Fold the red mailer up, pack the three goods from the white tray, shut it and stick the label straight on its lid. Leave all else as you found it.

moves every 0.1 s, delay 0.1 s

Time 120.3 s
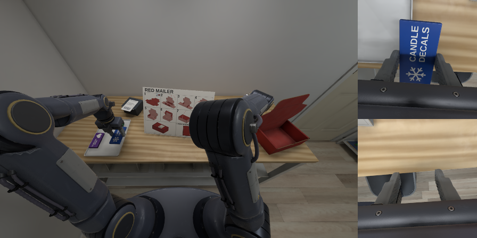C549 R572631332500600499600500499055e518544283 L418641342500600500600500497055e429538279 E500549

L551499484500488499500
L551500487500488499500
L552499487500487500500
L552499488499487500500e518496498
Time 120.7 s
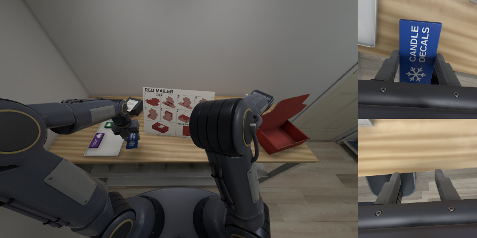C549 R572631332500600499600500499055e518544283 L440641336500600500599500516055e432536273 E500549

L547499489500489499500
L530500493500493499500
hold
L501499499
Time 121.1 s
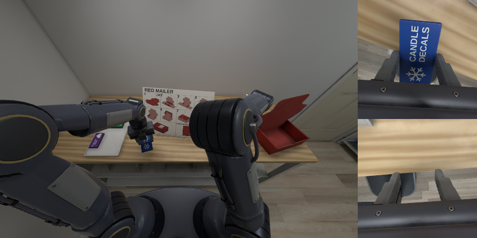C549 R572631332500600499600500499055e518544283 L456641332500600500596500529055e438535272 E500549

hold
L500499499
B500496500
B500490500
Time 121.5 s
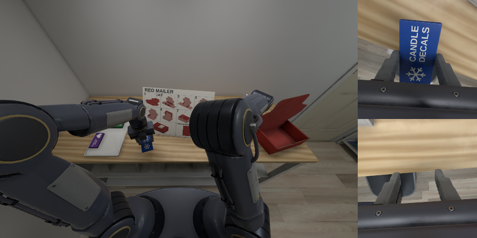C549 R572631332500600499600500499055e518544283 L456640332500600500596500529055e439535272 E500549

B500482499
B500474499
B500467499
B499461499
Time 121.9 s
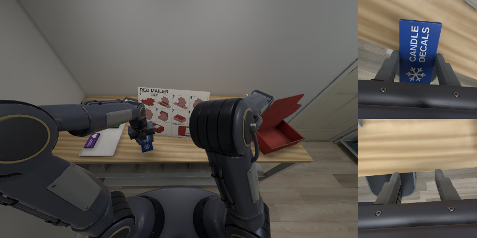C549 R572631332500600499600500499055e516544283 L456641332500600500596500529055e437535272 E500549

B499455499
B500449499
B500444499
B499439498
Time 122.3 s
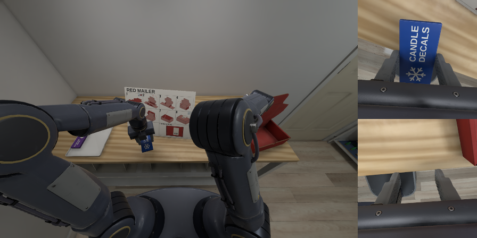C549 R572631332501600500600499499055e515544283 L456641332500600500596500529055e436535272 E500549

B499435498
B499433498
B499431498
B500429498
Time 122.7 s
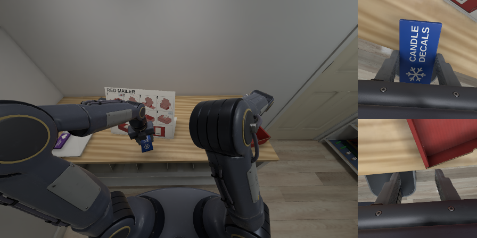C549 R572631332500600499600500499055e514544283 L456641332500600500596500529055e435535272 E500549

B500429498
B499427498
B499429498
B499431499
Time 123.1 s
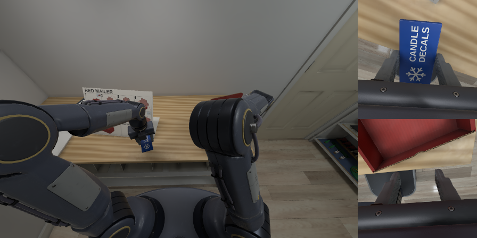C549 R572631332500600499600500499055e514544283 L456640332500600500596500529055e434535272 E500549

B499434499
B500436498
B500441498
B499446499
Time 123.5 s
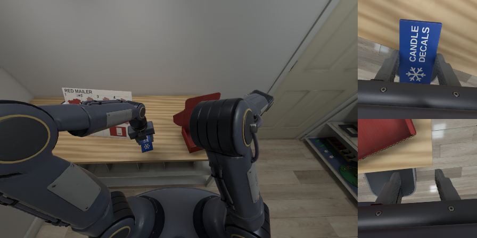C549 R572631332500600500600500499055e514544283 L456640332500600500596500529055e435535272 E500549

B499451499
B500457498
B500462499
B500471499
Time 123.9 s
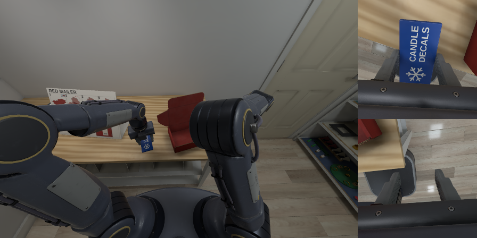C549 R572631332500600500600500499055e515544283 L456640332500600500596500529055e436535272 E500549

B500477499
B500485500
B500492500
hold
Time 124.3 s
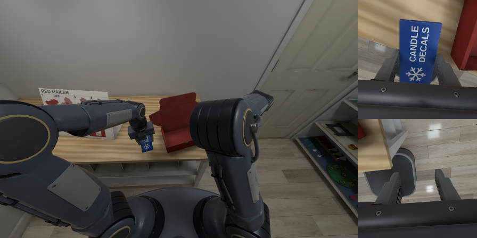C549 R572631332500600499600500499055e517544283 L456640332500600500596500529055e438535272 E500549

hold
L503500501
L520500509
L539500517
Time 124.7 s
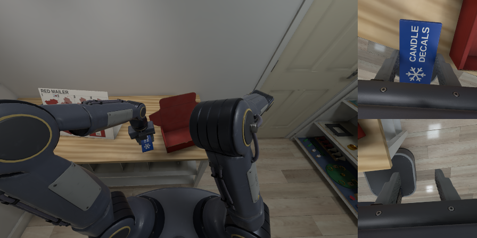C549 R572631332500600500600500499055e518544283 L458641333500600500596500529055e439535272 E500549

L547500521
L549500522
L548500522
L548501521501499499500
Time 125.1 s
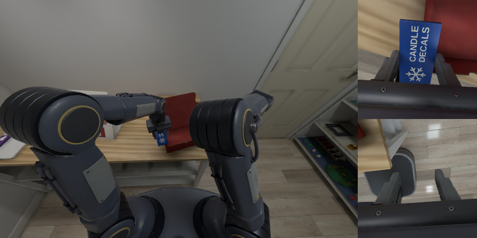C549 R572631332500600500600500499055e518544283 L478641342500600500596501529055e452537281 E500549

L547501521
L547500522
L548500522500500500500
L548501521
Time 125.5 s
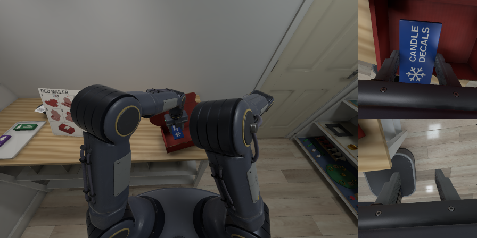C549 R572631332500600500600500499055e518544283 L499641352500600500596500530055e466543290 E500549

L547501521
L543500520501499499500
L526500512
hold
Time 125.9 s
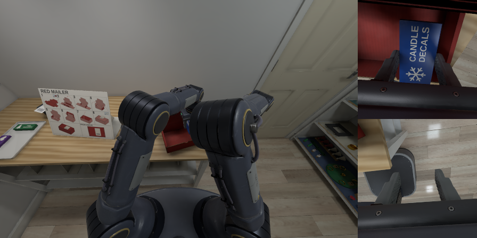C549 R572631332500600500600500499055e517544283 L518642360500600500595500531055e479552298 E500549

hold
hold
hold
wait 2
L499500499
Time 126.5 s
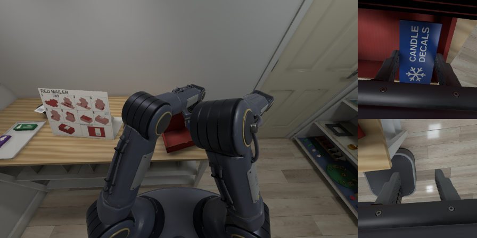C549 R572631332500600499600500499055e518544283 L519642361500600500595500531055e481553298 E500549

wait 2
L499499500
hold
L499506500
L498518502
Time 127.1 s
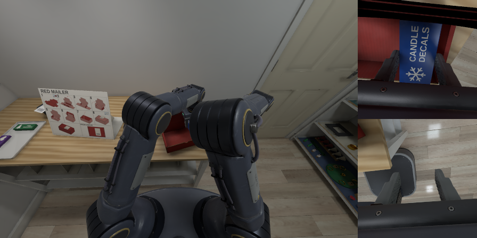C549 R572631332500600499600500499055e518544283 L518642361500600500595500531055e481553299 E500549

L497527504
L498529504500500500500
L499530501
L500531499
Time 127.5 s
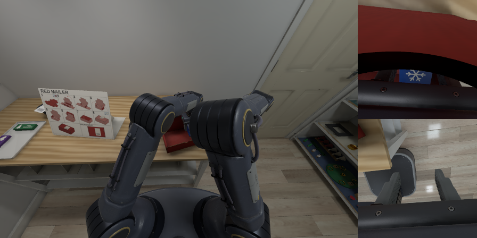C549 R572631332500600499600500499055e518544283 L518654363500600500595500530055e482557302 E500549

L499526499
L499518499
L500511499
L500510499
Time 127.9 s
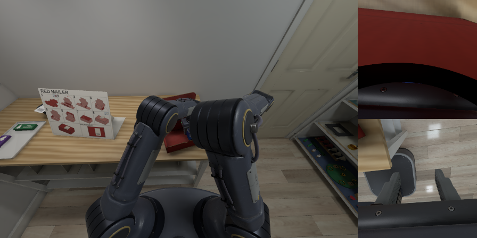C549 R572631332500600499600500499055e518544283 L518664362500600500595500530055e485562306 E500549

L500507499500500500510
L499503499500500500507
hold
hold
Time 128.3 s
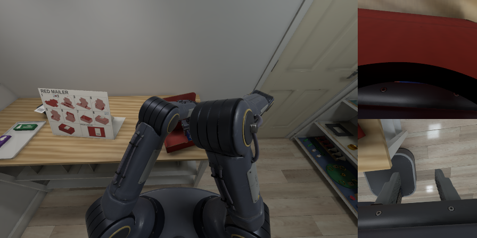C549 R572631332500600499600500499055e518544283 L518667362500600500595500530055e485563307 E500549

hold
hold
hold
hold
L500488499
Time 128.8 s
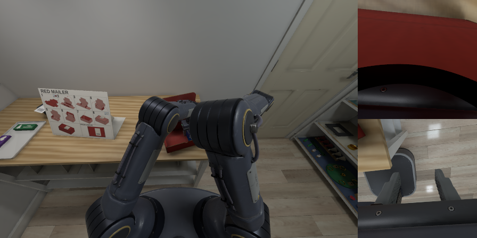C549 R572631332500600499600500499055e518544283 L518667362500600500595500530062e485563307 E500549

L500468498e497487489
L499452497
L498450496
L488456493
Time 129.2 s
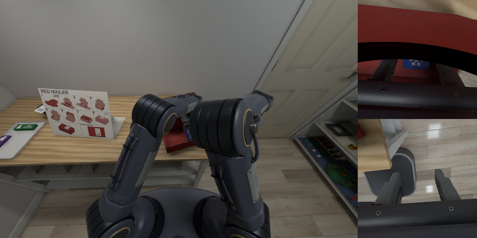C549 R572631332500600499600500499055e518544283 L518653362500600500595500530062e484558302 E500549

L474467487
L462479482
L456489480500501500500
L455496479
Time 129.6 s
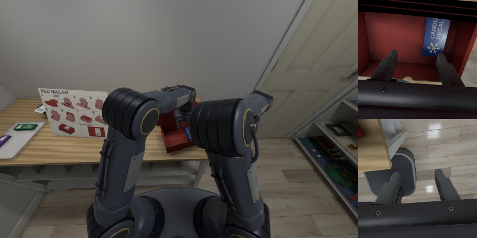C549 R572631332500600499600500499055e518544283 L506640356500600500595500530062e474548295 E500549

L453497478
L453497479
L453497479
L454497479500501501500
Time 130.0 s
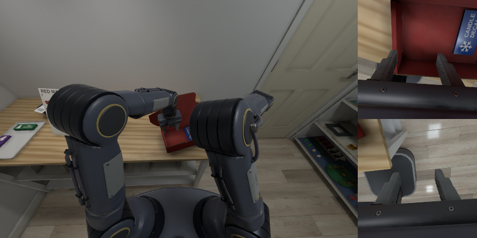C549 R572631332500600499600500499055e518544283 L486639348501600500596499530062e460540287 E500549

L454497479
L454497479
L453496479
L455497479
